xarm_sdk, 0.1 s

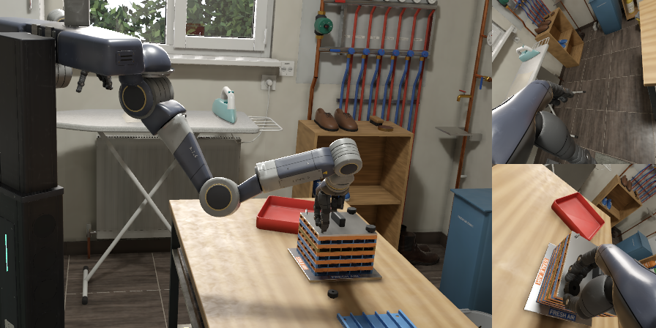R 400 -528 151, 0 0 -100, 71 70 0, 18, tips 13 28 124, 24 60 125, 6 64 125, -10 42 56, -22 41 51. L 335 358 364, 0 0 -100, -100 0 0, 96, tips 15 12 123, 21 -106 124, 4 -106 125, -13 -107 122, -28 -104 102. Base. Camera -905 -1400 746, 72 63 -28, 67 -74 6
right.set_servo_cartesian([400.3, -527.6, 151.4, -179.8, -0.1, 134.7])
right.set_gripper_position(162)
right.move_thumb(12.9, 28.3, 124.0)
right.move_index(23.9, 59.7, 124.6)
right.move_middle(6.4, 63.5, 125.4)
right.move_ring(-9.8, 41.8, 56.4)
right.move_little(-21.7, 41.1, 51.1)
left.set_servo_cartesian([335.2, 357.9, 363.6, 179.9, -0.1, -89.9])
left.set_gripper_position(850)
left.move_thumb(15.0, 12.0, 123.1)
left.move_index(21.1, -105.7, 124.2)
left.move_middle(4.0, -106.2, 125.3)
left.move_ring(-12.5, -106.9, 121.5)
left.move_little(-28.1, -104.4, 102.2)
base.move(0.0, 0.0, 0.0)

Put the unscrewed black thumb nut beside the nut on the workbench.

right.set_servo_cartesian([401.3, -528.2, 159.8, -179.8, -0.1, 134.8])
right.set_gripper_position(28)
right.move_thumb(13.0, 34.8, 122.0)
right.move_index(23.4, 57.7, 124.1)
right.move_middle(6.2, 57.7, 123.2)
right.move_ring(-9.8, 42.8, 55.8)
right.move_little(-21.4, 41.2, 50.9)
left.set_servo_cartesian([335.6, 357.4, 363.5, 179.9, -0.1, -90.0])
base.move(0.1, 0.0, 0.0)
